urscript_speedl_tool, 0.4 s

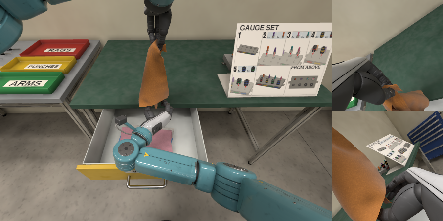R -36 384 373, -16 15 98, 99 0 16, 30, tips 15 24 124, 21 69 125, 4 69 125. L -19 183 407, 0 100 0, 38 0 -93, 0, tips 15 -45 123, 17 -58 126, 4 -53 124. Base. Head 0 49. Camera 1310, 0 75 66, 100 0 0

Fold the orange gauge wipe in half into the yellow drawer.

speedl(in_tool([0.000, 0.000, 0.000, 0.00, 0.00, 0.00]), a=5) # right
rq_move(203) # right
set_thumb([0.000, 0.011, 0.000]) # right
set_index([0.000, -0.014, 0.001]) # right
set_middle([0.000, -0.020, 0.000]) # right
speedl(in_tool([0.000, 0.000, 0.000, 0.00, 0.00, 0.00]), a=5) # left
rq_move(255) # left
set_thumb([0.000, 0.000, 0.000]) # left
set_index([0.000, 0.000, 0.000]) # left
set_middle([0.000, 0.000, 0.000]) # left
set_base([0.000, 0.000, 0.000])
set_head([0.00, 0.00])
